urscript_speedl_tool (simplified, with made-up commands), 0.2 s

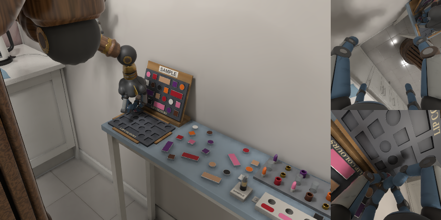R -135 680 1148, 7 98 18, -90 -1 44, 7, tips 0 -9 178, 34 0 132, 0 18 179, 17 0 149. L -385 381 1322, 0 100 0, 89 0 -46, 195, tips 0 110 179, 110 0 179, 0 -110 179, -110 0 179. Base. Camera 709, 0 52 86, 100 0 0

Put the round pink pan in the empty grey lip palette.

right: speedl(in_tool([0.000, 0.000, 0.000, 0.00, 0.00, 0.00]), a=5)
right: rq_move(238)
right: set_thumb([0.000, -0.052, 0.017])
right: set_index([0.000, 0.000, 0.000])
right: set_middle([0.000, 0.051, 0.018])
right: set_ring([0.000, 0.000, 0.000])
left: speedl(in_tool([0.000, 0.000, 0.000, 0.00, 0.00, 0.00]), a=5)
left: rq_move(0)
left: set_thumb([0.000, 0.000, 0.000])
left: set_index([0.000, 0.000, 0.000])
left: set_middle([0.000, 0.000, 0.000])
left: set_ring([0.000, 0.000, 0.000])
set_base([0.000, 0.000, 0.00])
